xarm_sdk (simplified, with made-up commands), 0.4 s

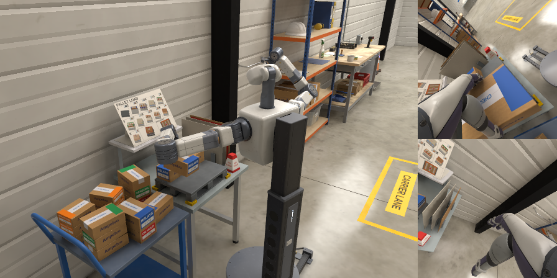R 490 -427 602, 0 0 -100, 100 0 0, 96, tips 15 -12 123, 21 106 124, 4 106 125, -13 107 122, -28 104 102. L 424 287 289, 10 5 -99, -27 96 2, 96, tips 14 14 121, 21 -113 119, 4 -112 123, -12 -112 119, -28 -107 100. Base. Camera -1047 1265 1202, 71 -57 -41, -63 -78 -1
right.set_servo_cartesian([489.9, -427.3, 602.5, -179.9, 0.1, 90.0])
right.set_gripper_position(850)
right.move_thumb(14.9, -12.0, 123.1)
right.move_index(21.1, 105.6, 124.2)
right.move_middle(3.9, 106.3, 125.3)
right.move_ring(-12.5, 106.7, 121.6)
right.move_little(-28.1, 104.4, 102.2)
left.set_servo_cartesian([424.4, 286.7, 288.5, 178.6, 6.6, -164.7])
left.set_gripper_position(850)
left.move_thumb(14.4, 13.7, 121.4)
left.move_index(21.4, -113.4, 118.6)
left.move_middle(3.9, -112.3, 123.0)
left.move_ring(-12.4, -112.4, 119.3)
left.move_little(-27.8, -107.2, 100.4)
base.move(0.0, 0.0, 0.0)

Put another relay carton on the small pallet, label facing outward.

right.set_servo_cartesian([489.0, -428.1, 602.4, -180.0, 0.0, 90.0])
left.set_servo_cartesian([453.8, 167.2, 270.6, 179.0, 6.9, -164.7])
left.move_thumb(9.3, -13.9, 124.7)
left.move_index(20.1, -99.3, 122.9)
left.move_middle(4.7, -96.6, 125.2)
left.move_ring(-11.4, -97.5, 123.2)
left.move_little(-27.8, -107.3, 100.5)
base.move(-0.1, 0.2, 0.0)
